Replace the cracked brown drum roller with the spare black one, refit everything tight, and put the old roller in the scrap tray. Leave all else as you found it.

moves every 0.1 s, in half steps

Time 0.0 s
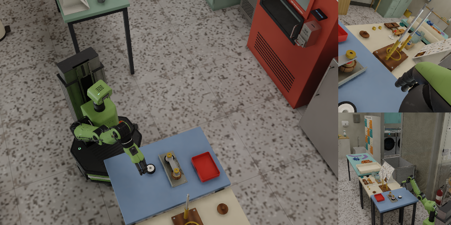C555 R461931472500600500560500420096t515488623i521606624m504606625r487607622e409939519

hold
Rm500498500
Ri498500500m500481499r500489501
Ri496500500m500456485r500458494
Ri495500500m502445462r502437467
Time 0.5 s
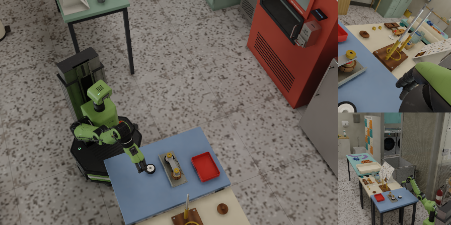C555 R461931472500600500560500420092t515488623i519605624m504584623r487590622e409939519

Rm502459456r503450448
Ri498500500m502483469r502478458
Rr501496479
Rm500499494r500499493
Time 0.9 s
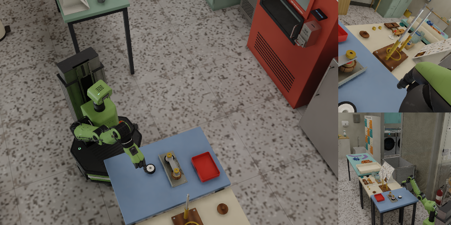C555 R461931472500600500560500420072t515488623i516605624m506544579r490540572e409939519

Rm500500496r500500495
R497488493495500495500
R496472483488500489500r500501498
R490454471481498484500
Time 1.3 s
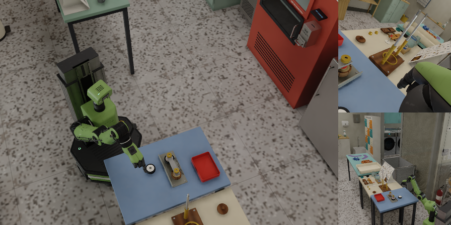C555 R461927469505600495560493420072t515488623i515605624m506544575r490540566e409939518

R485440464476498480500
R482432461472498477500
R480428463471500475500
R477426466469500475500
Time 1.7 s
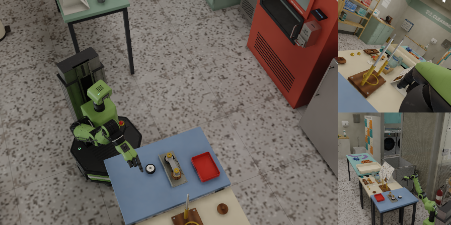C555 R458913461521594475557467425072t515488623i515606624m506544575r490540566e405937516

R471424467468500477500
R466424470470502479500
R465422474470502479500
R467432480473502482500
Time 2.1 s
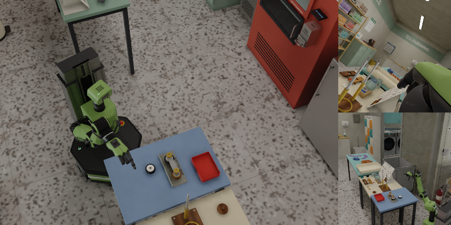C555 R452898455533584458551446433072t515488623i515606624m506544575r490540566e401937513

R472450486479502485500
R482470490488502491500
R493488494495500497500
R500496500498500500500
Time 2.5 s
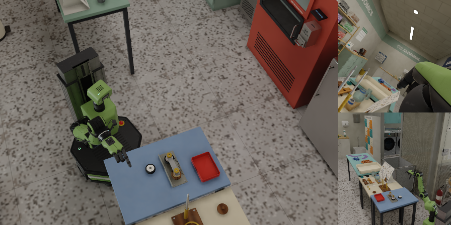C555 R448891453538577449546436438072t515488623i515606624m506544575r490540566e399937512

hold
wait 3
R500502500e506506493
Re509508488
hold
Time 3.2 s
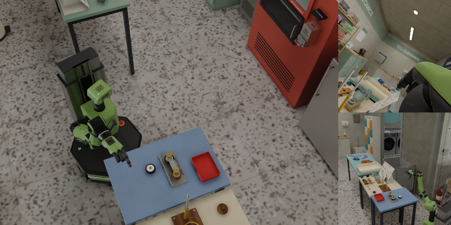C555 R448891453539577449546436439072t515488623i515606624m506544575r490540566e400938511

Re509506488
Re512506484
Re515508481
Re514508483
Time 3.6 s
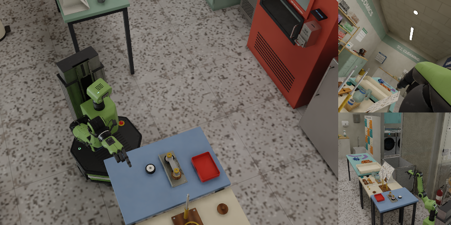C555 R448891453539577449546436439072t515488623i515606624m506544575r490540566e402939508

Re512506484
Re512506484
Re514506483
Re514504483
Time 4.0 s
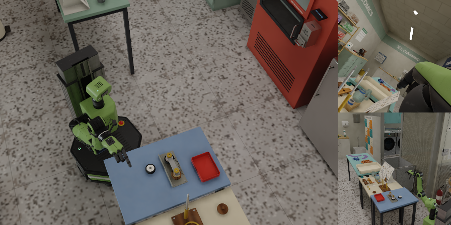C555 R448891453539576448546436439072t515488623i515606624m506544575r490540566e405940504

Re514504483
Re512504484
Re512504484
Re512504484
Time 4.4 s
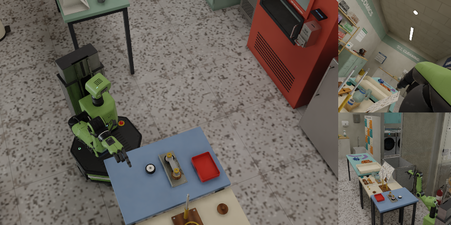C555 R448891453539577448546436439072t515488623i515606624m506544575r490540566e408941501

Re512502484
Re511502486
Re511502486
Re509502488
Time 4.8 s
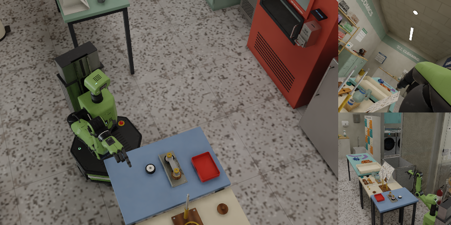C555 R448891453539576448546436439072t515488623i515606624m506544575r490540566e410941498

Re508502490
Re508502490
Re508500490
Re506500491
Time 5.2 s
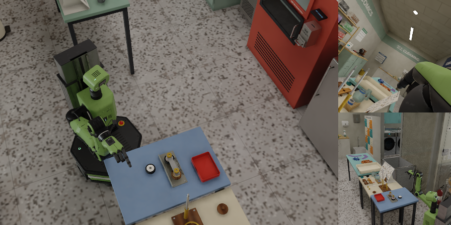C555 R448891453539576448546436439072t515488623i515606624m506544575r490540566e412942495

Re506502493
R500502500e505500495
Re503500495
Re503500495
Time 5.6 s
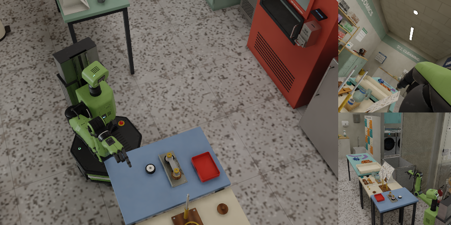C555 R448891453539577448546436439072t515488623i515606624m506544575r490540566e413942494

Re503498495
Re505498497
Re503498497
Re502498498
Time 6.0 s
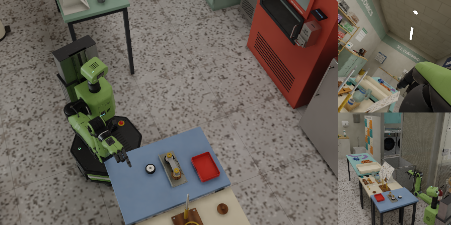C555 R448891453539577448546436439072t515488623i515606624m506544575r490540566e413942493

Re502498498
Re502498498
Re502498498
hold
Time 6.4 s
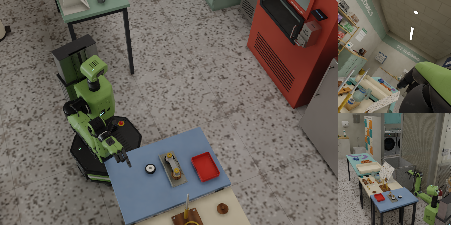C555 R448891453538577449546436438072t515488623i515606624m506544575r490540566e413942493

hold
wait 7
Re502498500
hold
hold
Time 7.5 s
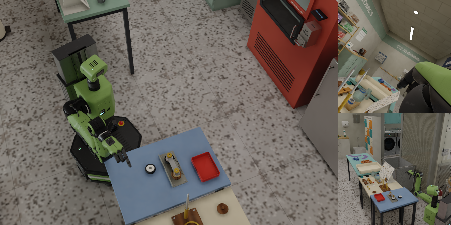C555 R448891453538577449546436438072t515488623i515606624m506544575r490540566e413942493

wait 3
R500494500
R500486500e500484498
R500476500e500476500
R500466502e500468500
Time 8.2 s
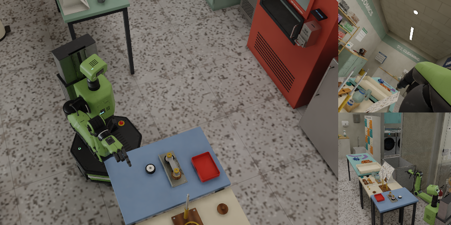C555 R448888453538577449546436438072t515488623i515606624m506544575r490540566e413939493

R500460500e500460500
R500452500e500452500
R500448500e500448500
R500448500e500448500
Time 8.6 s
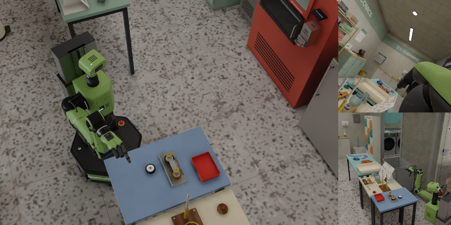C555 R448879453538577449546436438072t515488623i515606624m506544575r490540566e413929493

R500450500e500450500
R500454500e500454500
R500456500e500456500
R500460500e500460500
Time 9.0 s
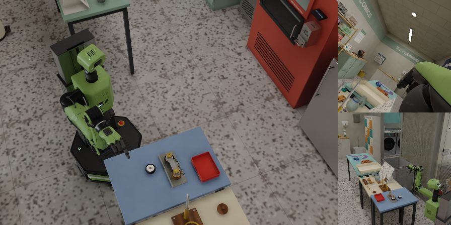C555 R448869453538577449546436438072t515488623i515606624m506544575r490540566e413920493

R500460500e500460500
R500462500e500462500
R500464500e500464500
R500466502e500468500
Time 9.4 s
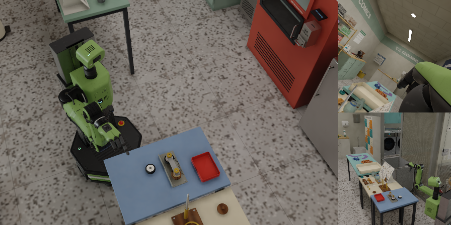C555 R448861453538577449546436438072t515488623i515606624m506544575r490540566e413912493

R500468500e500468500
R500470500e502472498
R500464500e500464500
R500456500e500456500
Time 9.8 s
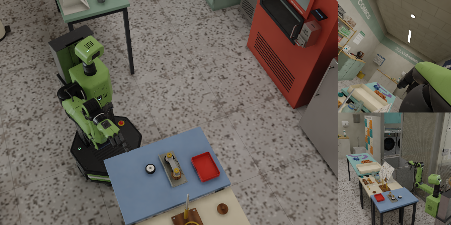C555 R448854452538577449546436438072t515488623i515606624m506544575r490540566e413905493

R500456502e500456500
R500460500e500460500
R500462500e500462500
R500466500e502466498
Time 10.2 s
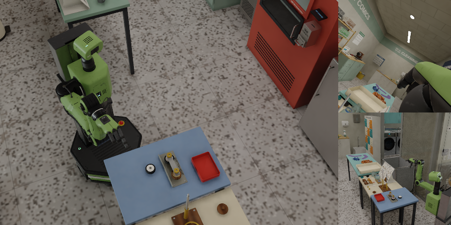C555 R448845453538577449546436438072t515488623i515606624m506544575r490540566e413896493

R500462500e500464500
R500456500e500456500
R500456500e500456500
R500460500e500460500
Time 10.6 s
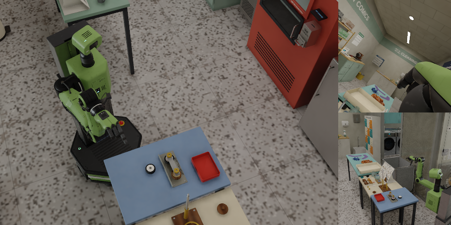C555 R448837453538577449546436438072t515488623i515606624m506544575r490540566e413888493

R500462500e500462500
R500464500e500464500
R500466500e500466500
R500468500e502466500
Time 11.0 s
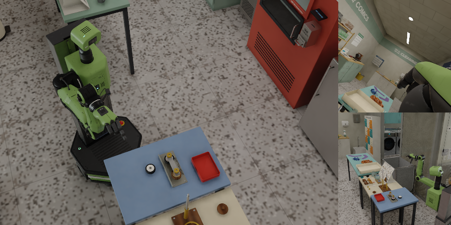C555 R448829453538577449546436438072t515488623i515606624m506544575r490540566e413880493

R500466500e500466500
R500468502e502466500
R500470502e502470500
R502476500e502476498
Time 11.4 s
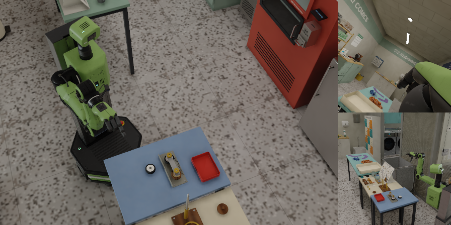C555 R448823453538577449546436438072t515488623i515606624m506544575r490540566e413873493

R502486500e502484498
hold
R500500500
hold
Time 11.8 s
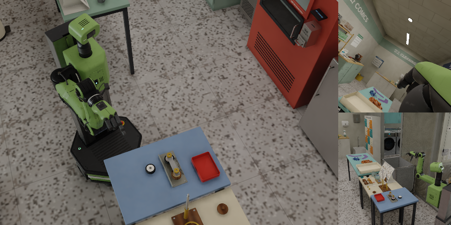C555 R448821453538577449546436438072t515488623i515606624m506544575r490540566e413872493

hold
hold
R500498500
R500494500e500494500
R500484500e500484500
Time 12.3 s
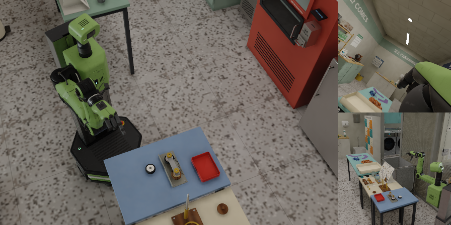C555 R448820453538577449546436438072t515488623i515606624m506544575r490540566e413871493

R500474500e500476500
R500468502e500468500
R500460502e500460500
R500452500e500452500
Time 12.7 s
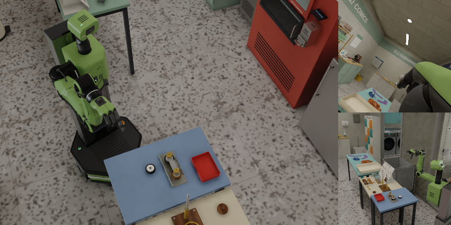C555 R448813453538577449546436438072t515488623i515606624m506544575r490540566e413865493

R500450500e500450500
R500454500e500454500
R500454500e500454500
R500456500e500456500
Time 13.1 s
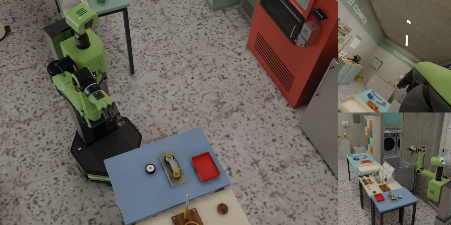C555 R448803453538577449546436438072t515488623i515606624m506544575r490540566e413855493

R500458500e500460500
R500462500e500462500
R500462500e500462500
R500462500e500462500
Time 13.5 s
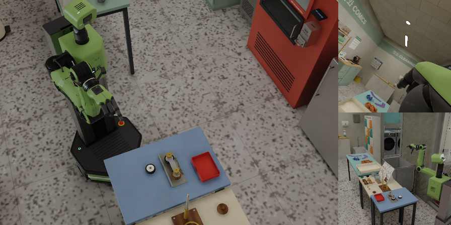C555 R448796453538577449546436438072t515488623i515606624m506544575r490540566e413846493

R500464500e500464500
R500466500e500468500
R500468500e500468500
R500468500e500468500
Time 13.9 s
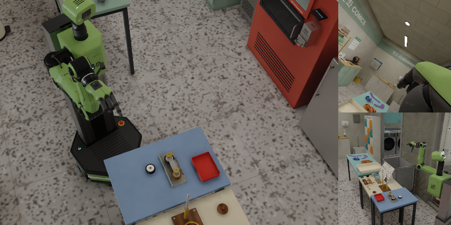C555 R448788453538577449546436438072t515488623i515606624m506544575r490540566e413839493

R500472500e502470498
R500464500e500466500
R500460502e500460500
R500462502e500462500
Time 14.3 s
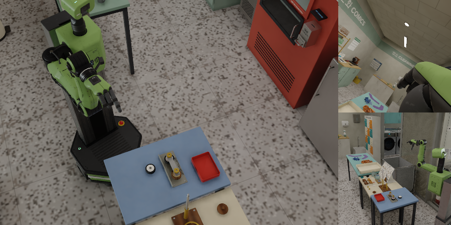C555 R448780453538577449546436438072t515488623i515606624m506544575r490540566e413832493

R502468500e500468500
R502466500e500466500
R500466500e500466500
R500468500e500466498
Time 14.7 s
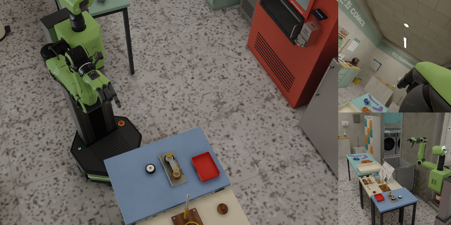C555 R448774453538577449546436438072t515488623i515606624m506544575r490540566e413825493

R500464500e500464500
R500460500e500460500
R500462500e500462500
R500466500e500466500
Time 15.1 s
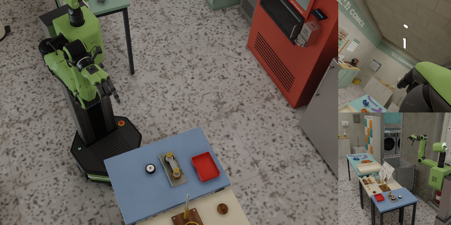C555 R448766453538577449546436438072t515488623i515606624m506544575r490540566e413817493

R500468500e500468500
R500468500e500468500
R500468500e500468500
R500468502e500468498
